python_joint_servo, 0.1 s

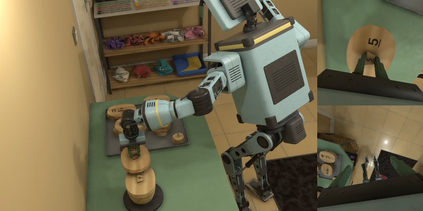R joints 140 19 -77 75 -73 114 -118, 513 -102 462, 0 0 -100, 0 -100 0, 110. L joints 96 126 -90 77 105 -77 -78, 69 789 193, 0 0 -100, -46 -89 0, 25. Torso joints 409. Base. Camera -1004 1352 1395, 66 -44 -61, -60 -79 -8
right.servo_j([2.435, 0.331, -1.348, 1.304, -1.267, 1.997, -2.060])
right.gripper.move(0.110)
left.servo_j([1.684, 2.207, -1.565, 1.351, 1.837, -1.351, -1.359])
left.gripper.move(0.025)
torso.move(0.409)
base.move(0.000, 0.000, 0.000)

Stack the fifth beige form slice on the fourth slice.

left.servo_j([1.722, 2.220, -1.609, 1.208, 1.850, -1.377, -1.623])
left.gripper.move(0.000)
